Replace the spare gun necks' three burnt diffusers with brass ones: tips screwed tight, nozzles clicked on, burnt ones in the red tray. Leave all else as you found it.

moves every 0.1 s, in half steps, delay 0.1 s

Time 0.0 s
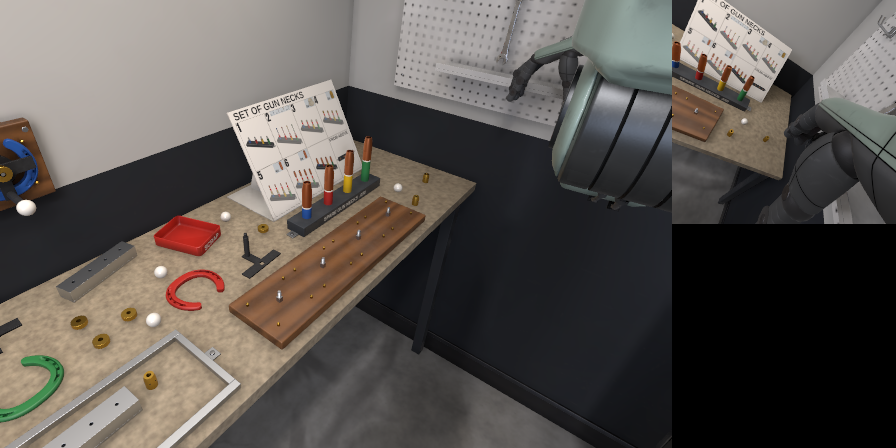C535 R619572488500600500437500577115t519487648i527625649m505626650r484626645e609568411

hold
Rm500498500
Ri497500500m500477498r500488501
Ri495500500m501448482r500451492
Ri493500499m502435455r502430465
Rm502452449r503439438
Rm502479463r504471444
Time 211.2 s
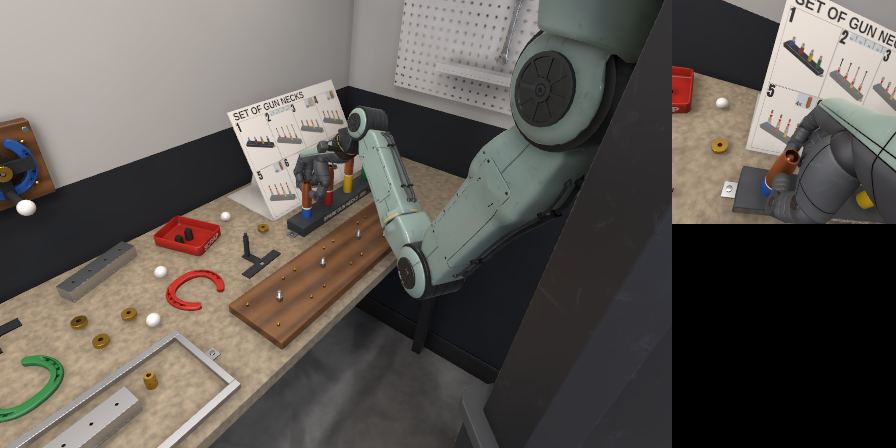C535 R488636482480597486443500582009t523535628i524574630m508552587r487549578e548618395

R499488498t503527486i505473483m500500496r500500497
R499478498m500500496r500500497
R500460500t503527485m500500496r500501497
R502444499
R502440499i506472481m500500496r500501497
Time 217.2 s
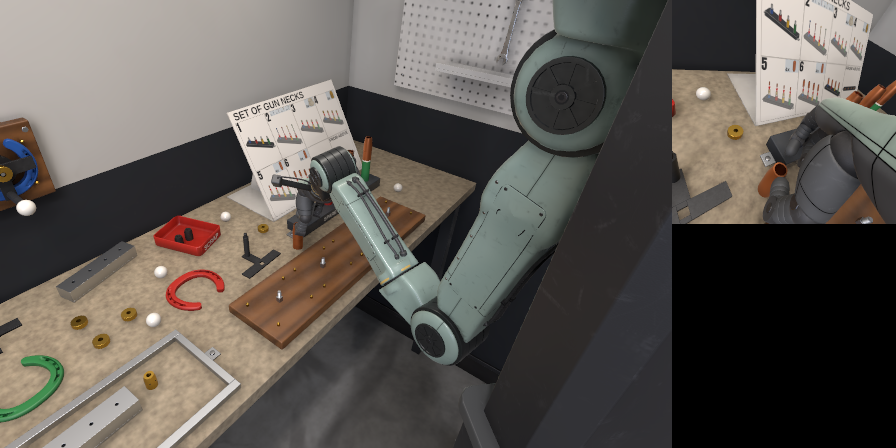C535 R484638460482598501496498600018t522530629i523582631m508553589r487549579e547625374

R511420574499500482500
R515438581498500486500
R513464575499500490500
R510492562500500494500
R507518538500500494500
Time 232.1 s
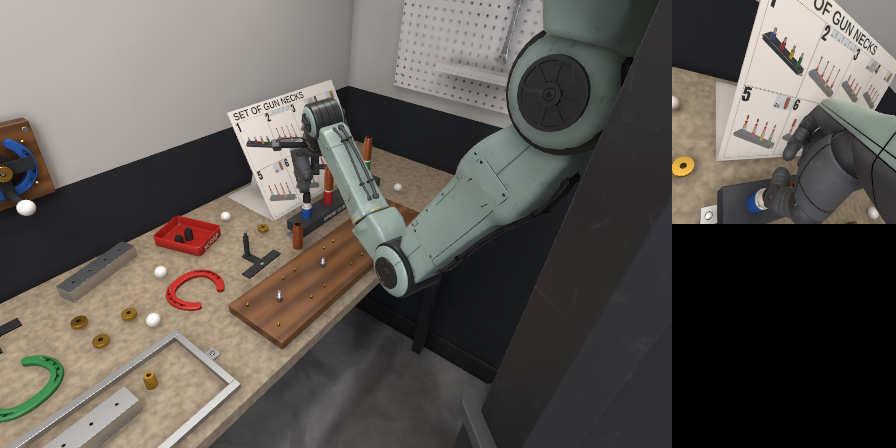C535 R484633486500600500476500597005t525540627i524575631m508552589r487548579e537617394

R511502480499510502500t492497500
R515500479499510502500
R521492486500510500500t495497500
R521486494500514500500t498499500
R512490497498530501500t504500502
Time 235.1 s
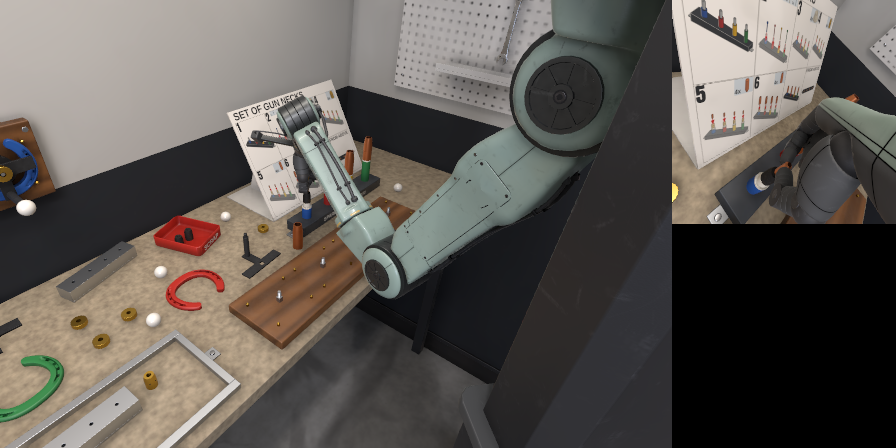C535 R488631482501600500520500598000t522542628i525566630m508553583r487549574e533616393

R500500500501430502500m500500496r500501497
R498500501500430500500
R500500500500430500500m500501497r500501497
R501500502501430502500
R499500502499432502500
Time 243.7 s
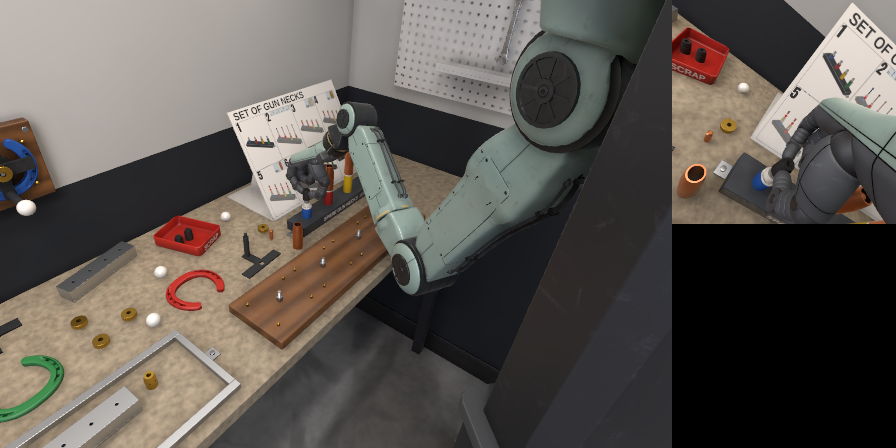C535 R487635482500600500422500563006t523537628i524572630m508553585r487548576e545617397

R494450495m500500496r500500497
R457472488t500506498i500494498m500500496r500501497
R413496481t501506498r500501497
R388516478i501494498m500500497r500501497
R379522479
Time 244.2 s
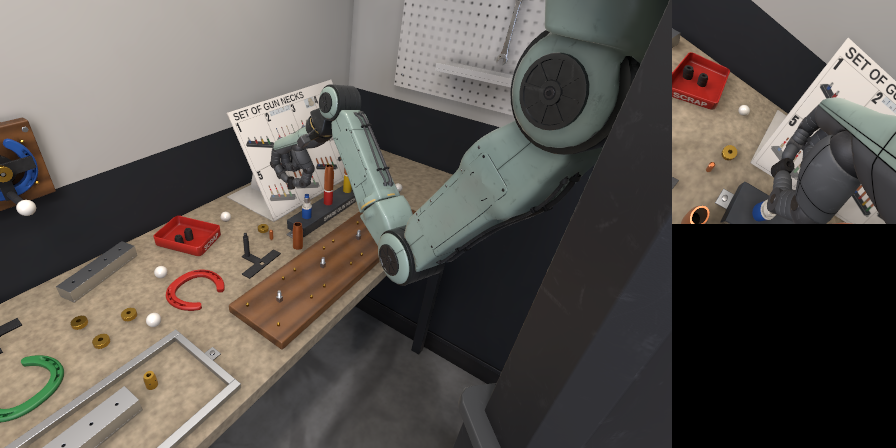C535 R471628479500600499422501563005t522538628i524571631m508553578r487549570e536614400

R381524476501498502500m500501498r500501498
R387526477502496501500
R389526478502494501500
R392528479501494502500m500501499r500502499
R396530478501494502500
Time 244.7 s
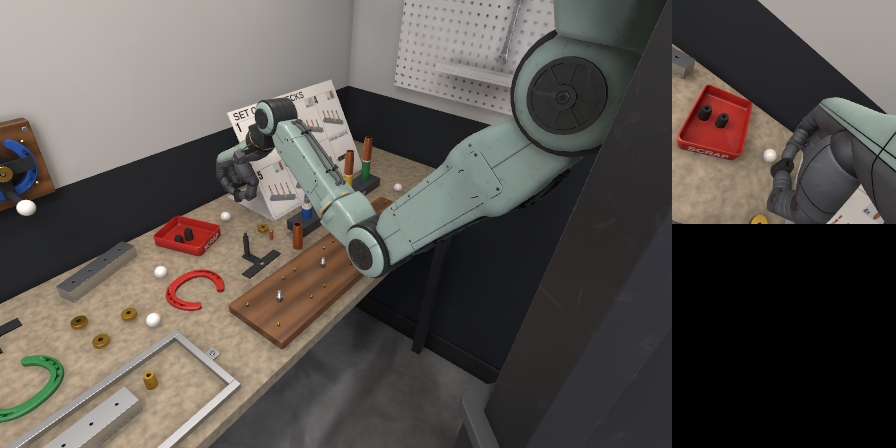C535 R440635472501600499420501560006t522538628i524571631m508554576r487551568e522608400

R404532478
R421534477501496504500
R440536480
R458532485502498501500
R472522491
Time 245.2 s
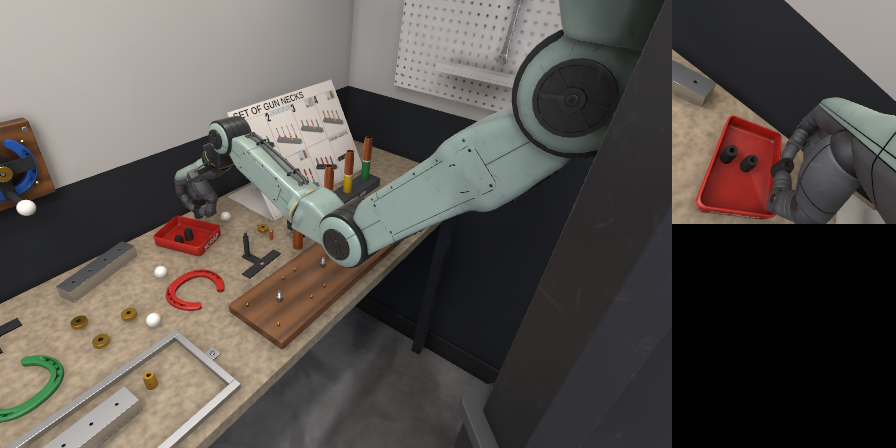C535 R420645466501600500418501557006t522538628i524571631m508554576r487552568e512603399

R486512496501500502500
hold
hold
hold
hold
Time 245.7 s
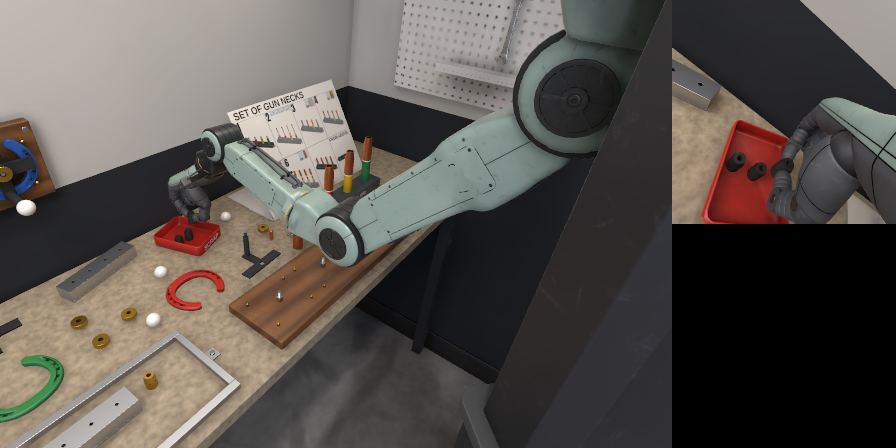C535 R418646466500600500418500557006t522538628i524571631m508554576r487552568e511602398

hold
R497514505
R496530507
R497538505
R498538501
R500528500
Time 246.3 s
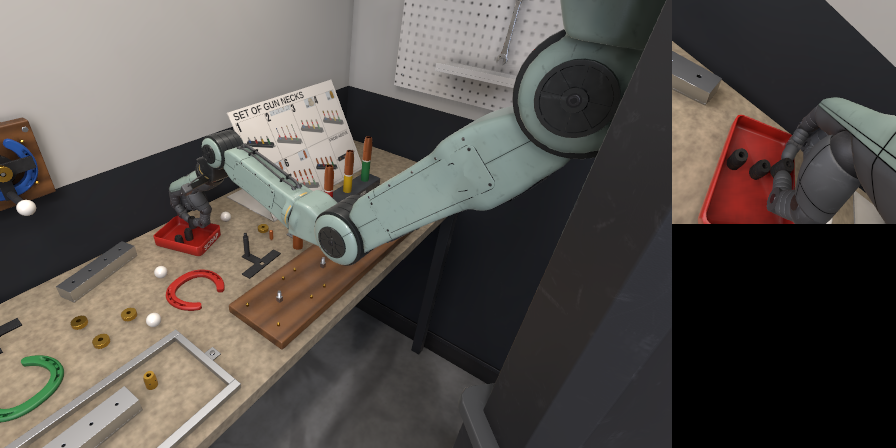C535 R417653467500600500418500557006t522538628i524571631m508554576r487552568e511602399

R502516499
R500506500
hold
hold
hold
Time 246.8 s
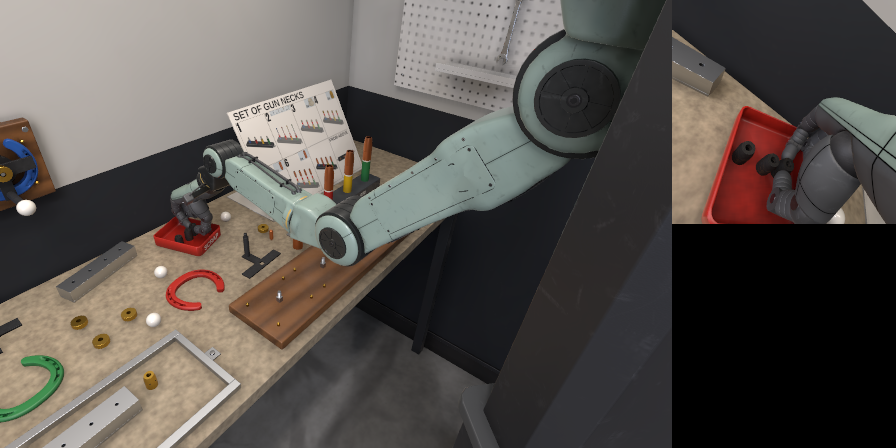C535 R417656467500600500418500557006t522538628i524571631m508554576r487552568e511602399

R502500499t500503499i500497499
Rt500499500i500499500
Ri500501500
hold
Rt500499500i500501500
Ri500501500
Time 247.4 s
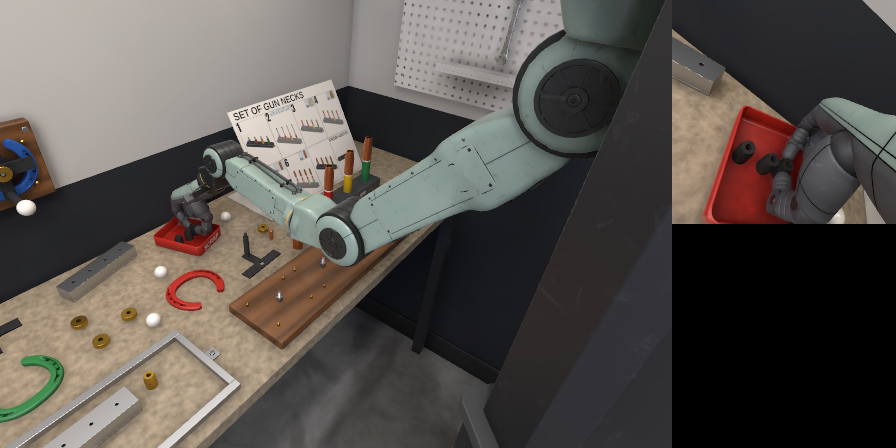C535 R417656467500600500418500557008t522536629i524573631m508554576r487552568e511602399

Rt500494500i499505499m500500501r500500501
Ri499507499m500499506r500498505
Rt500497500i499505499m500499507r500499506
Rt500501500i500502500m500500507r500499506
R500492500t500503500m500500507r500499506
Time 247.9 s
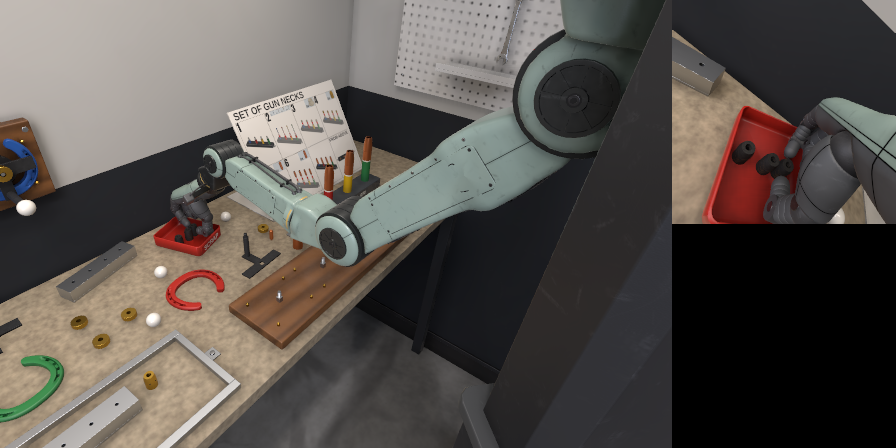C535 R417656467500600500418500557016t522531629i523579630m508553582r487551573e511602399

R500476500500498500500m500499506r500498505
R503460489500494500500m500499505r500498504
R506450465500490500500
R509448439500488500500
R511450422500486500500r500500501
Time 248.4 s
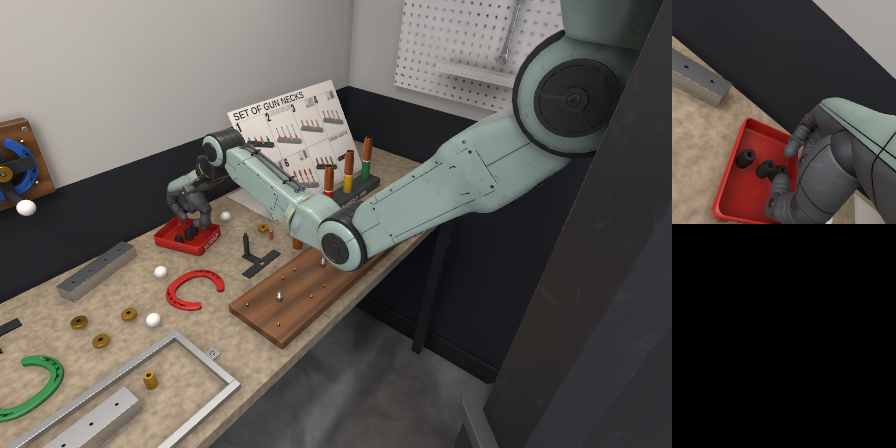C535 R418647462500600500415499553013t522534629i523579630m508552589r487548579e512604397

R512456411499486498500
R512462405498486499500
R514468404498486499500
R513474402498484499500
R513476400498484499500
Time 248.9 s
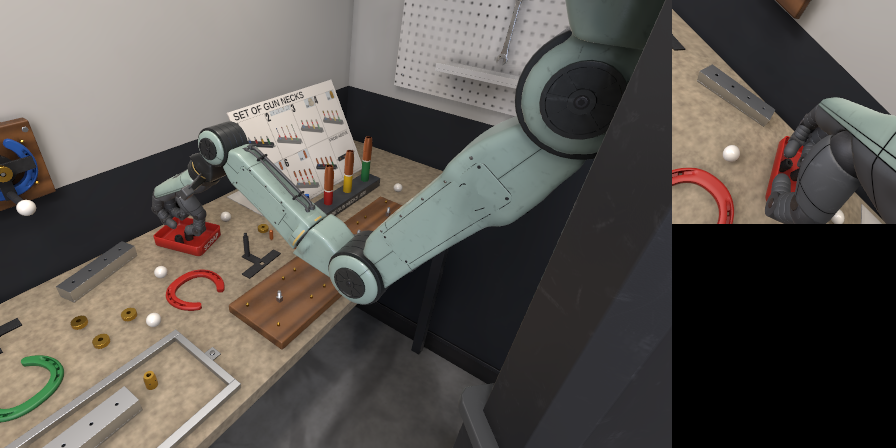C535 R422636437499600501409499541013t522534629i523579630m508553589r487548580e517612386

R513478402498486499500
R513480402499486498500
R511480401499484498500
R511482401498484499500
R511488401498484499500
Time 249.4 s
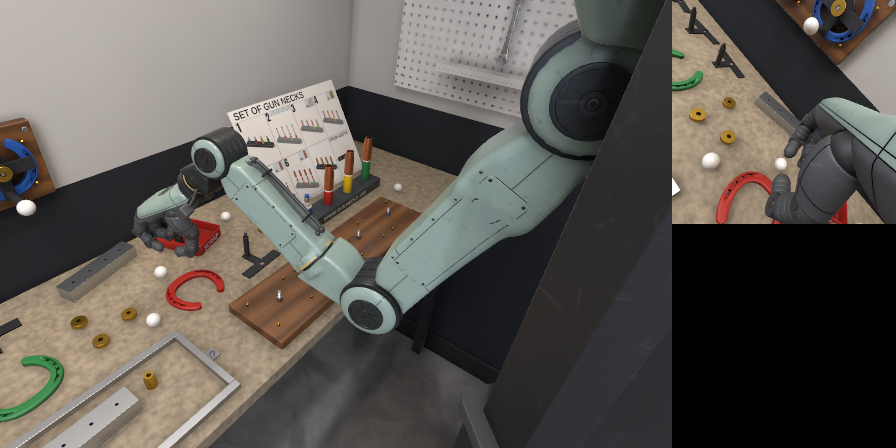C535 R426629407500600501403499526013t522534629i523579630m508553589r487548580e523618374

R511492401498484499500
R510498404498486499500
R505504411498488501500
R501514418498488501500
R496530430499488498500
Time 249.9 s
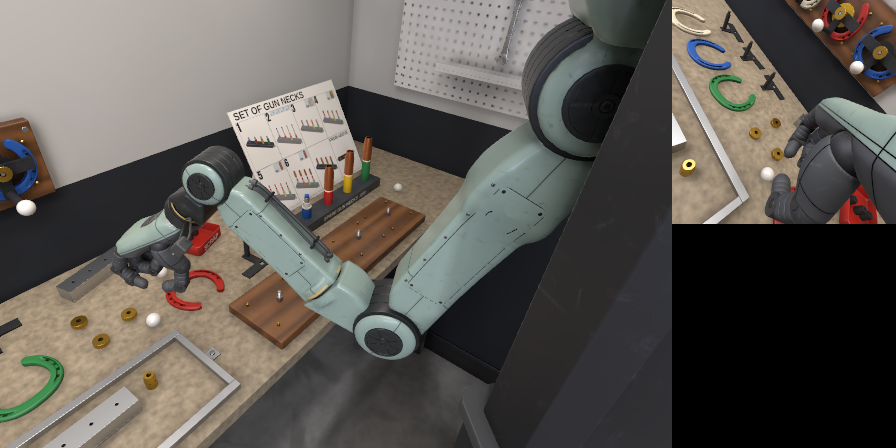C535 R428629382500600500401499513013t522534629i523579630m508553589r487548580e527621365

R489550441499490498500
R493556442498492501500
R508552433498492501500
R513542436498492501500
R508540450500492500500
